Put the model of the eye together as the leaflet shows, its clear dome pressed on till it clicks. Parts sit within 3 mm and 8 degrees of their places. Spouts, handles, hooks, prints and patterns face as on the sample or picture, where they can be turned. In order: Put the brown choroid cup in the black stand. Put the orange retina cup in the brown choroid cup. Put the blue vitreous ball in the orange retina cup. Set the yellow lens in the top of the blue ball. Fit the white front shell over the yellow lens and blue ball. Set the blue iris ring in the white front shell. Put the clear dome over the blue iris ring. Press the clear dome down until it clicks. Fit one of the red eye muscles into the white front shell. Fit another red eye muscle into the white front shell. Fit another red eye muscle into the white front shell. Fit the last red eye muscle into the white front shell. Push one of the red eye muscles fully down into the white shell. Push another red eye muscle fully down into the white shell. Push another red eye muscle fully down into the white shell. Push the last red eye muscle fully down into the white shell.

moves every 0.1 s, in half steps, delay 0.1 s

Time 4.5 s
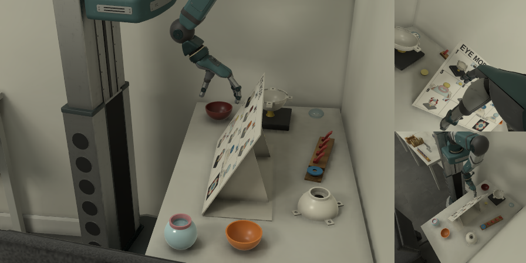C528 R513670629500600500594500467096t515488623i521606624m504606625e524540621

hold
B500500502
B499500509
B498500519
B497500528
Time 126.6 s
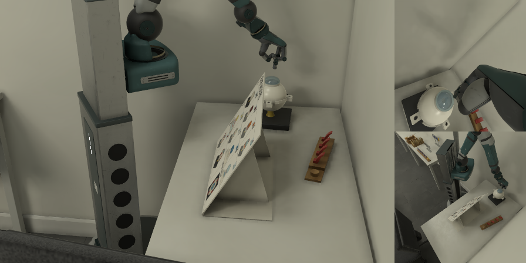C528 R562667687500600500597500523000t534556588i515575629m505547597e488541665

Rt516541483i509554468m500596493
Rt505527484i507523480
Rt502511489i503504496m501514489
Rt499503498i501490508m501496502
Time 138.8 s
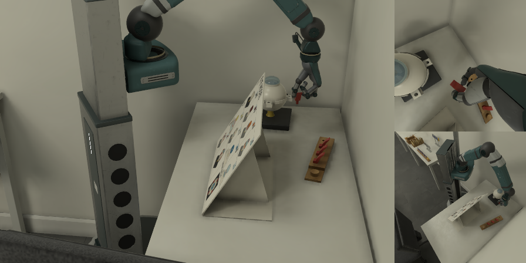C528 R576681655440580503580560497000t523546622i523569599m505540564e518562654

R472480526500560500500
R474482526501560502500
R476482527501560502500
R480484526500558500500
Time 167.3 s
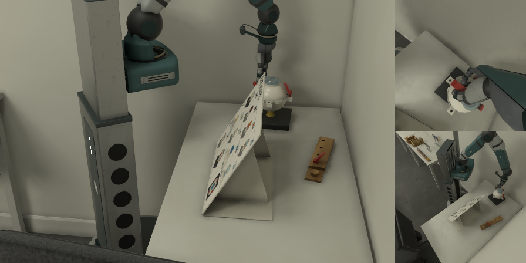C528 R551680686487580441518560578000t523547621i523571599m505540564e505552675

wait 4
R498504501
R496508501
R494516502
R492524502
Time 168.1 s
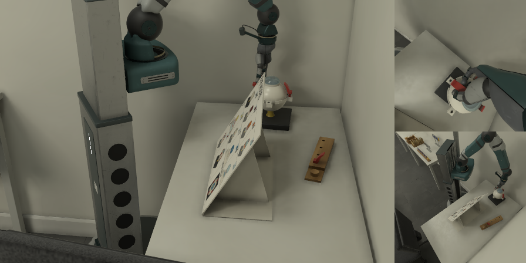C528 R551682686486580441518560578000t523547621i523571599m505540564e505553676

R494522502
R498516501
R500508500
R499504498
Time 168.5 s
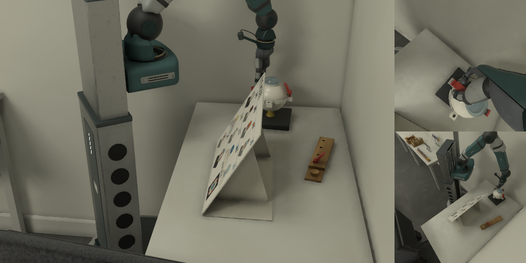C528 R550686686486580441518560578000t523547621i523571599m505540564e507554676

hold
hold
hold
Rt501495502i500499500
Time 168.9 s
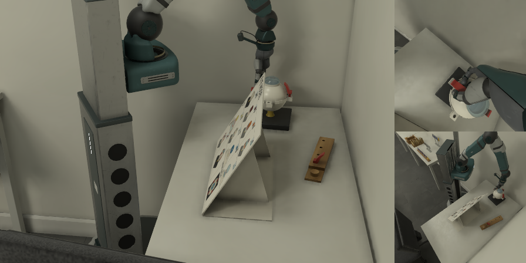C528 R550686686487580441518560578000t523547621i523571599m505540564e507554676

Ri500499500
Rt502494502i500501500
Rt502494502i500501500
Rt500496501
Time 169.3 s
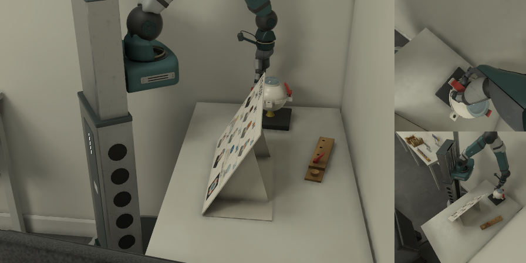C528 R550686686486580441518560578000t525541624i523571599m505540564e507554676

Rt500498500
Rt500498500
hold
Rt500498500
hold
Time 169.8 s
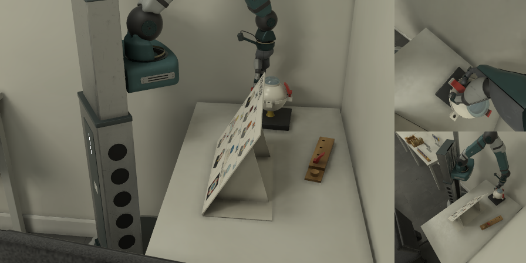C528 R550686686486580441518560578004t525537624i523571599m505540564e507554676

Rt500498500
hold
Rt500498500
R499498502500498500500t500498500
R495494505t499498500
R489482507500498500500t500498500
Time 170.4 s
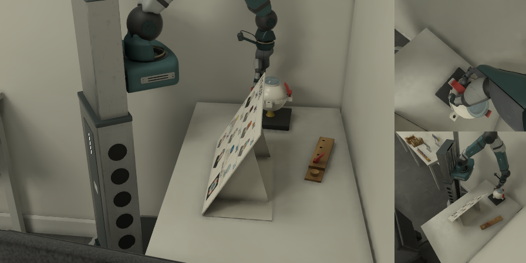C528 R549686687487580441517560578006t525534624i523571599m505540564e507554677

R483470507500496500500
R485472504
R490480503
Rt499498500
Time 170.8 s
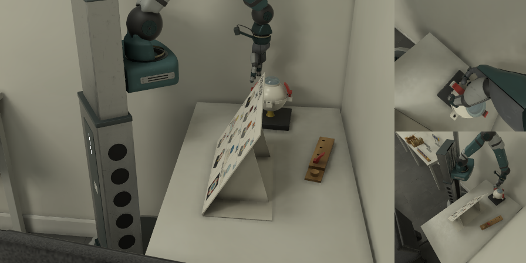C528 R546680688488580441516560578008t525533624i523571599m505540564e502550676

R498498501t500498500
Rt500499500
Rt501501500
R500498500t495507500
R499492498t494508499
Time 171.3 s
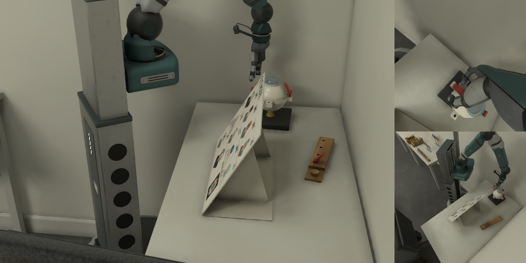C528 R546680688488580441516560578007t524533624i523571599m505540564e502550676

R503480495t495506499
R510456483500502500500t498502500
R519434464500504500500t499499500
R534440433500510500500t499498501
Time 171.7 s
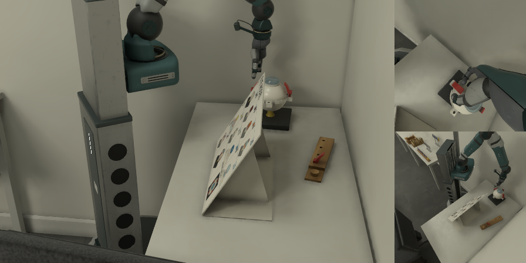C528 R548671684487580441517560578002t519539624i523571599m505540564e497546672

R547460406500512500500
R556486394501514502500
R558506391501512502500t500499500
R558520391500510500500t500499500
